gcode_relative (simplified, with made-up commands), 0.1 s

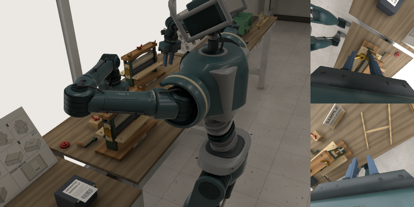R 394 -320 306, 17 0 -99, -36 -93 -6, 28. L 380 147 294, 0 0 -100, 96 27 0, 39. Base. Camera -362 1021 986, 46 -73 -51, -86 -51 -5

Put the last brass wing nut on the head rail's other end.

T2 G91 G1 X4.0 Y-0.8 Z0.4 A0.0 B0.1 C9.2 S28.8
